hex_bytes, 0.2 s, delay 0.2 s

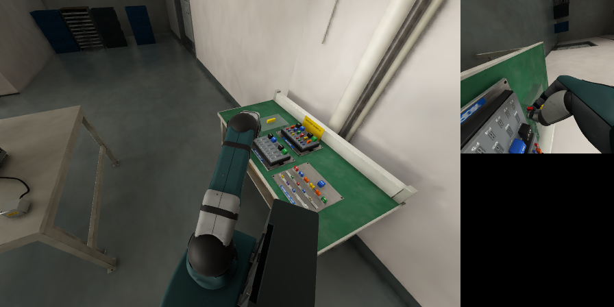R 181 707 854, 58 78 25, -41 0 91, 0, tips 16 36 125, 17 52 126, 7 45 63. Base. Head -68 46. Camera 1618, 0 72 69, 100 0 0

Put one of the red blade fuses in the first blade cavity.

86181D8A17B57D9866FFF800800800800800800800800800800800800800800
